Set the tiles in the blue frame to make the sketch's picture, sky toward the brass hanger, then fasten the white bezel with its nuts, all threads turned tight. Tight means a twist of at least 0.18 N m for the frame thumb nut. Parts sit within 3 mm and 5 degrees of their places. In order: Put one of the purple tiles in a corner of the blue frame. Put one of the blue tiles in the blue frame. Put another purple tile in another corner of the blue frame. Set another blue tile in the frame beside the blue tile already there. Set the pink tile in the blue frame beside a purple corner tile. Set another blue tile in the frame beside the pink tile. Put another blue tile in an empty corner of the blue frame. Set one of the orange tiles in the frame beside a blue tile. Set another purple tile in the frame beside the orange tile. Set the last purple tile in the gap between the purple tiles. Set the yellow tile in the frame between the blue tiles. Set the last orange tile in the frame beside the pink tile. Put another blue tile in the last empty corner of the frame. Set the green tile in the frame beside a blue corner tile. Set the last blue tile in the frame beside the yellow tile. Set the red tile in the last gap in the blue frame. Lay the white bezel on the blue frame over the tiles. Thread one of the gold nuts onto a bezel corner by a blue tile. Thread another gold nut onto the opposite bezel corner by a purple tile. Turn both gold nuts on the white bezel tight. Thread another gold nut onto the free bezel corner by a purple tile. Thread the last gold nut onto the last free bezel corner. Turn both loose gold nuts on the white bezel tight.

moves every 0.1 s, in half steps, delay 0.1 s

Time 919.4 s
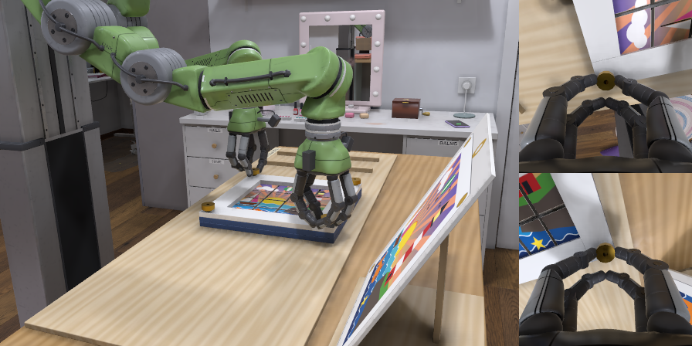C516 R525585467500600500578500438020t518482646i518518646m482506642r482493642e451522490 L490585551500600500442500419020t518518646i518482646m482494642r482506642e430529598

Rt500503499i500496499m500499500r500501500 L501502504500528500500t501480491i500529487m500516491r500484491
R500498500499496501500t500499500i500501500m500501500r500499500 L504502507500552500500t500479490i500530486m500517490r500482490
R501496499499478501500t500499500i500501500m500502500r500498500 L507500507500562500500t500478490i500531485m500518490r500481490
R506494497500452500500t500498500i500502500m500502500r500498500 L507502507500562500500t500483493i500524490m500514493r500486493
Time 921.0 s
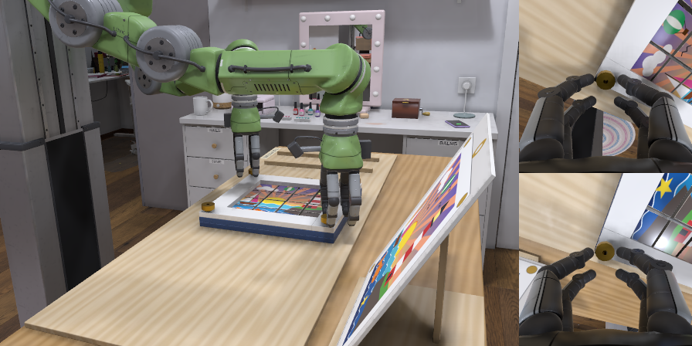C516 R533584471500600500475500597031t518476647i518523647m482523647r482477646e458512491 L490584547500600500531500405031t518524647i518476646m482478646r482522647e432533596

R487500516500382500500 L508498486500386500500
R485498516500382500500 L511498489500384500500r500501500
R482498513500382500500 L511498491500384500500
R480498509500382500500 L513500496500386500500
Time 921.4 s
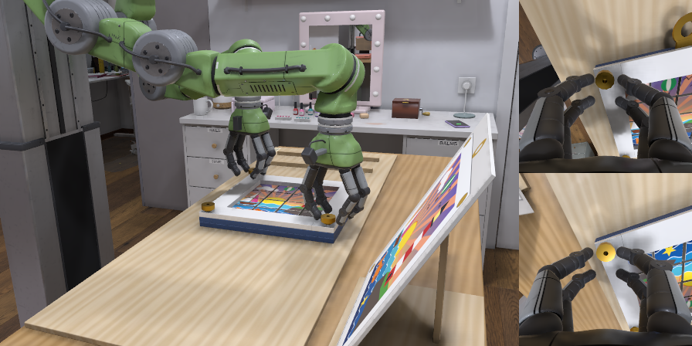C516 R530584474500600500410500544031t518476647i518523647m482524647r482477646e455515493 L492584544500600500592500460032t518524647i518476646m482476646r482523647e435537594

R480498503500382500500 L516500498501386499500
R480500500500382500500 L516500501501386499500
R479500496500382500500 L516498504500386500500
R480498495500382500500 L514498508500386500500
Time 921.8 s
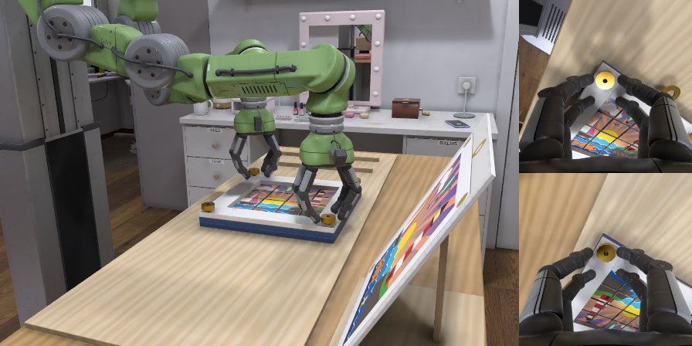C516 R527584474500600500408500461031t518476647i518523647m482524647r482477646e451516493 L496584544500600500591500541032t518524647i518476646m482476646r482524647e438540592

R484498490499382501500 L513498513500386500500
R486498486499382501500 L509500514500386500500
R488500483500382500500 L506500517500386500500
R493500485500388500500t500504500i500497500m500497500r500502501 L503498517501386499500
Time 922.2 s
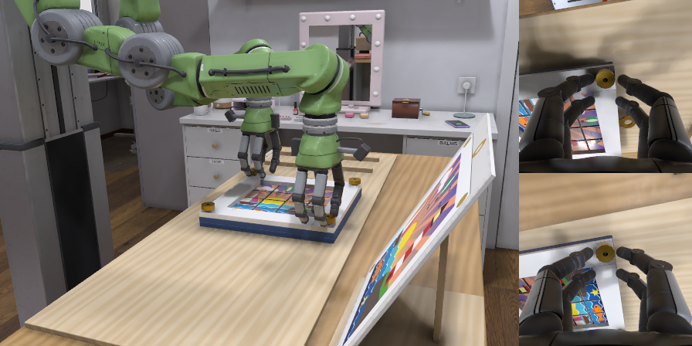C516 R524584471500600500470500405031t518476647i518523647m482524647r482477646e450515492 L498584547499600500531500595032t518524647i518476646m482476646r482524647e439543592

R496502487500410500500t500506500i500495500m500495500r500504501 L499498518501386499500
R497500492500440500500t500506500m500495500 L496500518500386500500
R499500496500470500500t500506500i500495500m500495500r500506500e507480496 L492500517500386500500
R499498499500490500500t500501500i500499500m500495500r500506500 L490498516500386500500
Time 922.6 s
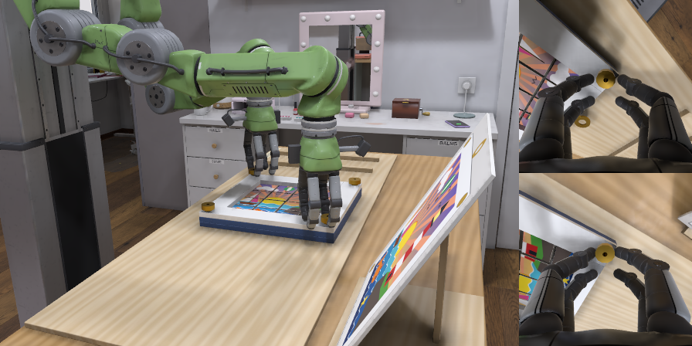C516 R524585469500600500518500402023t518481647i518520647m482519647r482481647e450512491 L498584551500600500449500586032t518524647i518476646m482476646r482524647e438545593

Rt500510496i500487495m500488495r500512495 L487500513500388500500
Rt500518492i500475489m500478489r500523489 L485502510500392500500t500497500i500503500m500502500r500497500
Rt500523489i500469485m500474486r500526485 L485502507500414500500t500495500i500505500m500505500r500495500
Rt500521490i500471486m500483491r500517490 L489500503500440500500r500495500
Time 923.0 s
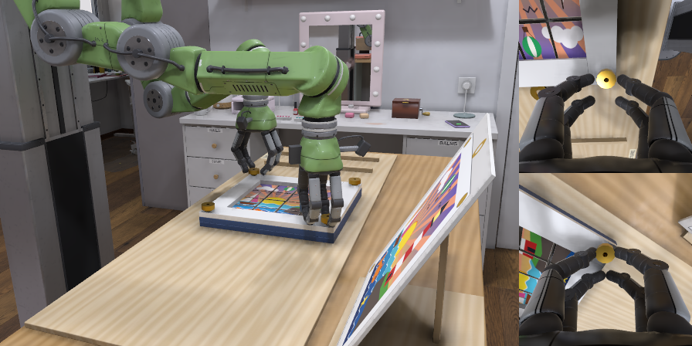C516 R524585469500600500518500402019t519482647i518518646m482506641r482495642e450511491 L495584553500600500404500528027t518521647i518478646m482478646r482522647e435548594

Rt500522490i500471486r500515492 L493500502500470500500t500495500i500505500m500505500r500495500
Rt500521491m500485493r500515493 L497500500500490500500t500500499i500505500m500505500r500495500
Lt500500499i500501500m500505500
Ri500471487 Lt500491497i500512496m500511496r500489496
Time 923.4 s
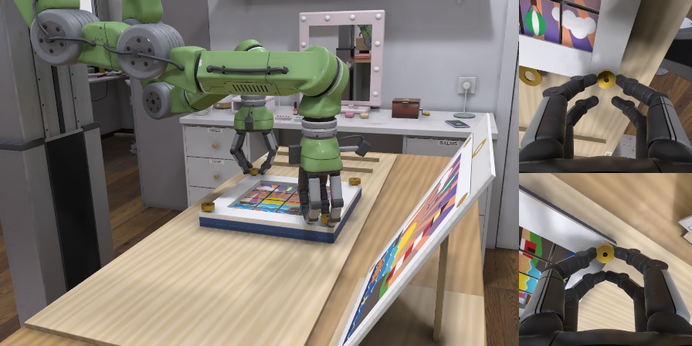C516 R524585469500600500518500402019t519483646i518518646m482505642r482495642e450511491 L495584553500600500401500515023t518521646i518482647m482484646r482516647e435548595

Ri500472487m500486493r500514492 Lt500481493i500523489m500521490r500478489
Rt500520492i500473488m500487494r500513493 Lt500474489i500532483m500528484r500470483
R497498503500514500500t500519492i500475489m500488494r500512494 L500498500500514500500m500521488r500478487
R497498506500540500500m500489494 L504498499500540500500t500475489i500532483m500520489r500480489
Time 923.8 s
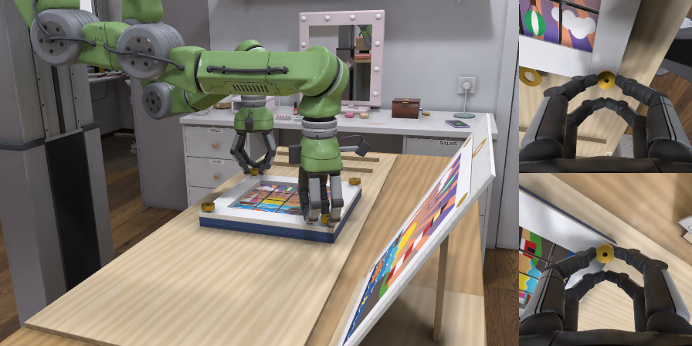C516 R524585470500600500515500401019t519483647i518518646m482505642r482495642e450511491 L495585553500600500402500519019t518518646i518483646m482494642r482505642e435548595

R499498510499570499500t500518493i500476490m500489495r500511495 L508498494500572500500t500476489m500519489r500481489
R502498516499598499500i500477490m500490495r500510495 L513498490500600500500t500477490i500531484m500518490r500482490
R503498517500614500500t500517493 L513498484500616500500
R507498515501618499500 L510498481499622499500t500478490i500530485m500517491r500483491
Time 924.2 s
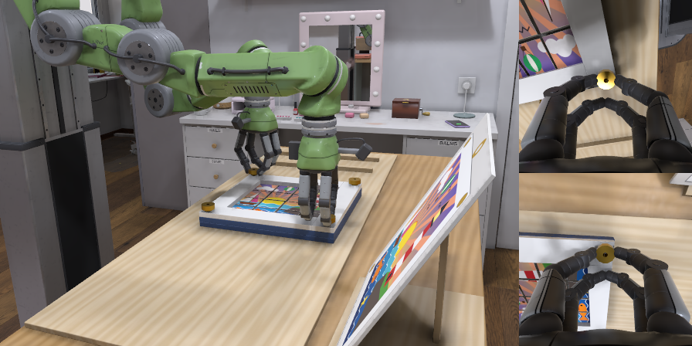C516 R524585472500600500452500412019t518483647i518518646m482505642r482494642e450514492 L497585551499600500434499575019t518518646i518483646m482494642r482505642e438546593

R510498513501618499500t500516494i500478491m500492496r500509496 L505498480499622499500i500529486m500516492
R513498510500618500500t500515494r500508496 L501498479500622500500t500479491r500484492
R516498507500618500500i500479492e514500500 L495498479500622500500i500528487r500485492e503478494
R516498504500618500500m500493497e518494498 L490498479500622500500e500486497
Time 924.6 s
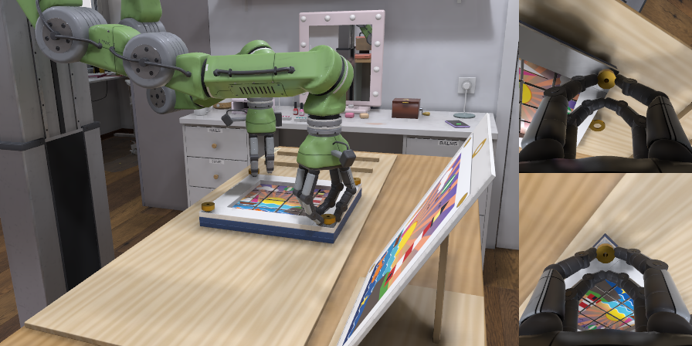C516 R527585474500600500402500480019t518483647i518518647m482506642r482494643e453515493 L498585547500600501518499598019t518518646i518483646m482494642r482505642e439543591

R516498498499618499500t500514494i500480492r500507497 L486498480497622500500i500527487m500515492
R515498496499618499500e513498498 L483498483499622501500t500480492i500526488m500514493r500486493e494484500
R513498493501618499500t500513495m500494497e518490493 L479500488500622500500e497486500
R511498489501618499500e513490493 L477500492500622500500i500525488m500513493r500487493e489484506
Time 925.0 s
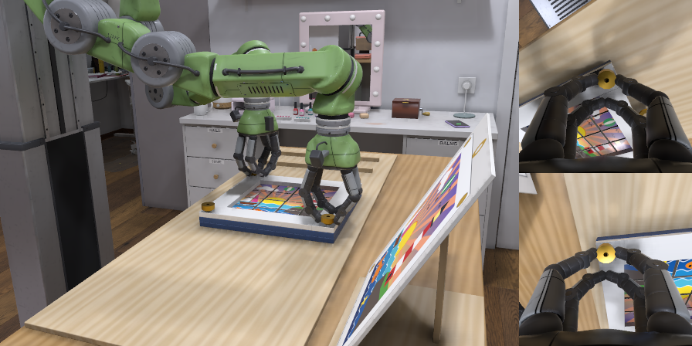C516 R531585473500600500421500561019t518483647i518519647m482506642r482494643e456514492 L496585544500600501588500548019t519519647i518484646m482494642r482505642e438540591

R508498486500620500500e515488490 L476500496499622501500t500481492i500524489
R505498486500618500500i500480492r500506497e514490491 L476500502499622501500
R501498484499618499500e507492490 L477500506499622501500m500512494r500488494e492496506
R497498483499618499500 L479500510500622500500
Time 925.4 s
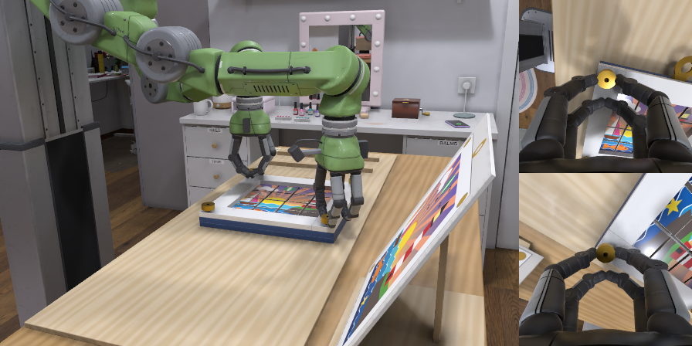C516 R533585470500600500496500600019t518483647i518518647m482506642r482494643e458513490 L492585544500600500592500461019t519518647i518483646m482494642r482505642e435538594

R494498483500618500500 L480500514500622500500i500524489
R490498485501618499500 L485500519500622500500
R487498487500618497500 L489500520500622500500
R486498489499618499500 L493500521501622501500
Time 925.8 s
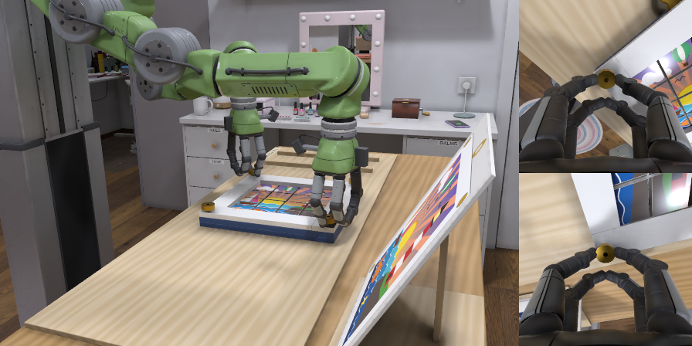C516 R531585467500600500573500568019t518483647i518518646m482506642r482494643e457515489 L489585547501600500527500404019t519518647i518483646m482494642r482505642e431535597

R483498492500620500500 L499500521501622501500
R480498495500620500500 L503500520500622500500
R482498499500618500500 L506500517500606500500t500491497i500513495m500506497r500494497
R480498503500618500500 L506500511500578500500t500501500i500501500m500501500r500499500
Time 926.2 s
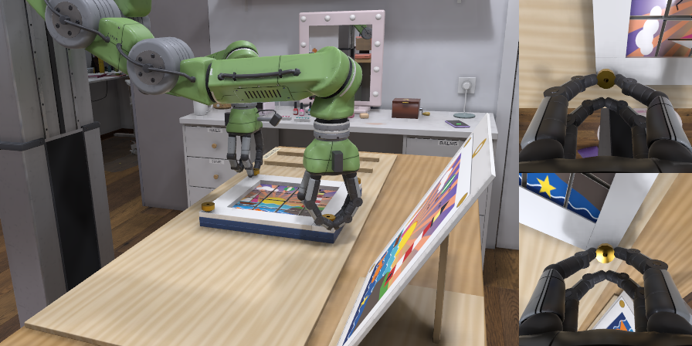C516 R528585466500600500599500489019t518482647i518518646m482506642r482494643e454518489 L490585551500600500446500416019t519518646i518483646m482494642r482505642e429532599

R482498504500604500500t500507498i500490497m500497499r500503499 L501498504500532500500t500501500i500499500m500499500r500501500
R487500504500576500500t501500500i500500501m500499500r500501500e493510502 L497496497500484500500t500502500m500499500r500501500e503492497
R494498503500532500500t500499500i500501500m500501500r500499500e496508501 L493494490500442500500t500502500i500499500m500498500r500502500
R499494499500484500500t500499500i500502500m500502500r500498500 L493494485500410500500t500503500i500498500m500498500r500503500
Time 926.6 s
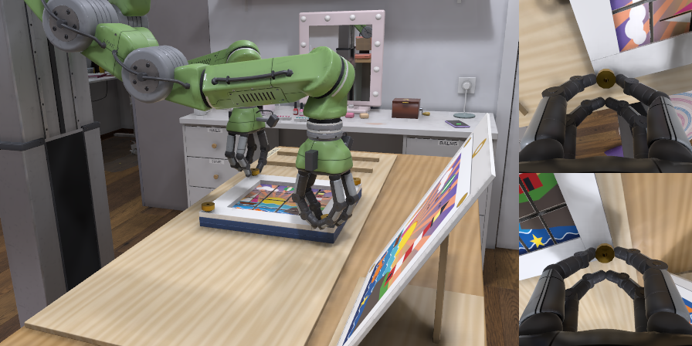C516 R526585467500600500579500439022t518480648i518519647m482507643r482493643e452522490 L490584551500600500449500414025t519521647i518480647m482492643r482507643e429531598

R506494494500442500500t500498499i500502499m500502499 L494498483500392500500t500505500i500495500m500490502r500511502
R511494494500410500500t500497500i500502500m500503500r500497500 L496498482500386500500t500503500m500488503r500513503
R514496497500392500500t500495499i500505500m500511502r500489502 L500498483500384500500t499501500m500488503r500512503
R516496501500386500500i500504500m500512503r500488502 L504498484500386500500i500499500m500492502r500508502
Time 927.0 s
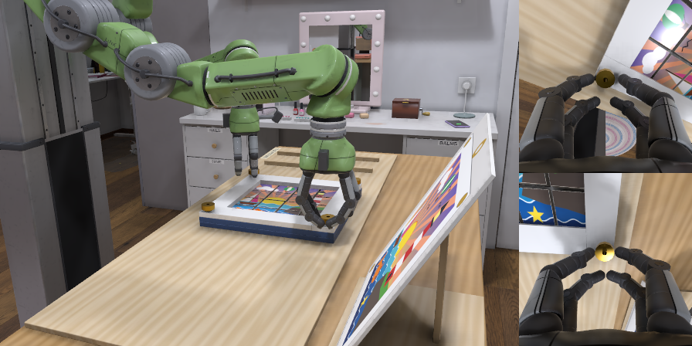C516 R528584465500600500600500492029t518477647i518522647m482511643r482489644e454519489 L489584547500600500528500404033t519525647i518476647m482481646r482519646e431535597

R514498505500386500500t500499499i500502499m500512503r500489502 L508500486500386500500i500501500
R514498508500386500500t500501500r500493502 L510500487500384500500
R511498511500386500500m500504501r500495501 L513498490500384500500r500502500
R509498514500386500500m500502501r500497501 L514498494500386500500m500499500
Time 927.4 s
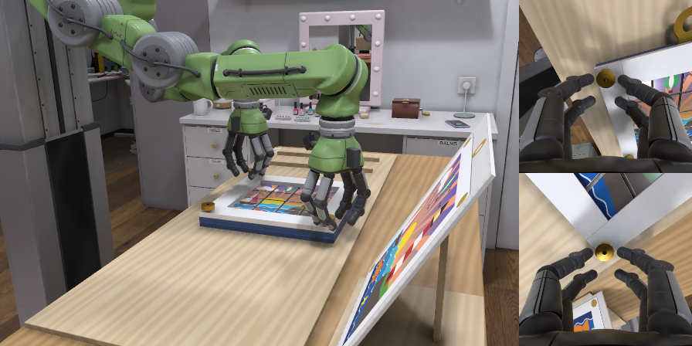C516 R532584467500600500573500569032t518476647i518524646m482522646r482478646e458514489 L492584544500600500590500456032t518524647i518476647m482477646r482523646e435538594

R506498517499386499500i500500501m500502501 L516500498500386500500
R503496517500386500500 L516498501500386500500
R499498518500386500500 L514498505500386500500
R496496518500386500500 L514498508500386500500
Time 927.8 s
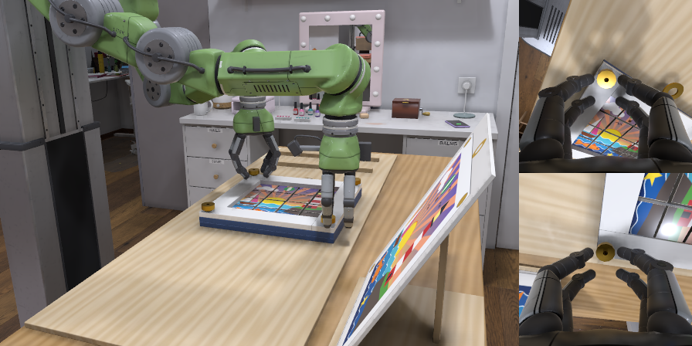C516 R533584470500600500497500600032t518476647i518524647m482524647r482476646e458513490 L495584544500600500593500538032t518524647i518476647m482477646r482524646e437541592

R490500519500386500500 L513500513500386500500
R489500517500386500500e493500507 L511500514500386500500
R486498514500386500500e490500507 L507498515500386500500
R483498512500386500500e489502506 L503498517501386499500
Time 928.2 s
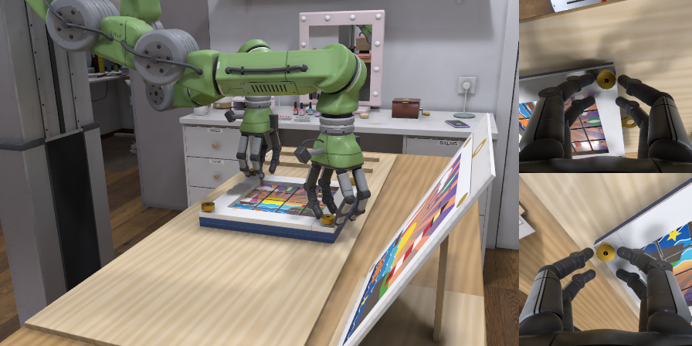C516 R531584473500600500424500565031t518476647i518524647m482524647r482476646e456514492 L498584547500600500534500594032t518524647i518476647m482477646r482524646e439543592

R480498509500386500500e487504504 L499500518501386499500
R480498506500386500500e486504503 L496500518500386500500
R480498500500386500500e487500502 L492498517500386500500
R480498497499386501500e489496500 L490498516500386500500
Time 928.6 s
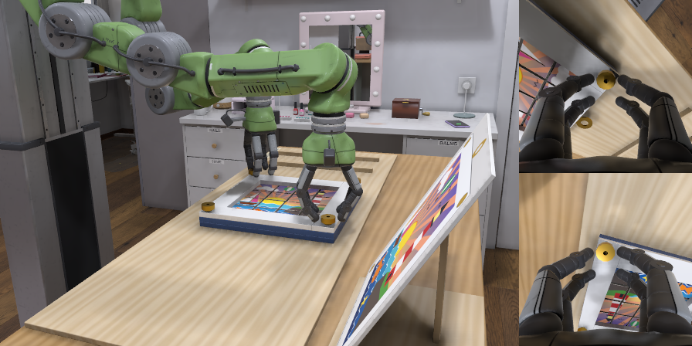C516 R528584474500600500401500487031t518476647i518524647m482524647r482476646e453515493 L497584550500600500453500588032t518524647i518476647m482477646r482524646e437546593

R482498493500386500500 L486498514500386500500e492506506
R483500492500386500500e496496496 L483500512500386500500e489498509
R486498489500386500500e494494494 L482500507500386500500e490500507
R489500486500386500500e497490494 L480502503500386500500e493508504
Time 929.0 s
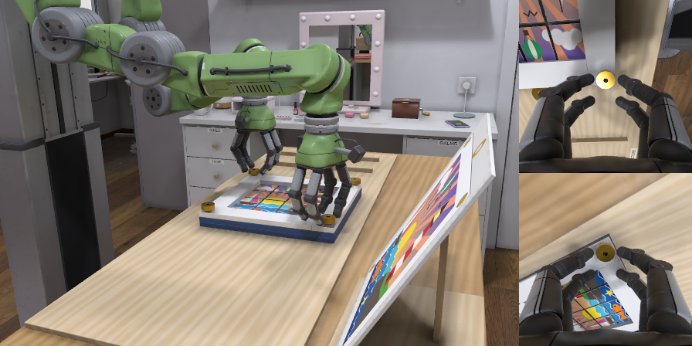C516 R525584473500600500443500418031t518476647i518524647m482524647r482476646e450514493 L495584553500600500403500524032t518524647i518476647m482477646r482524646e435546595

R491498483500386500500e500484492 L483500500500400500500t500494500i500506500m500505500r500495500e496510501
R494500483500386500500 L487502499500426500500r500490500e496506501
R498500484500400500500t500505500i500494500m500495500r500505500 L492500500500456500500r500496500
R500500489500426500500 L494500500500482500500t500497500i500501500m500505500r500495500
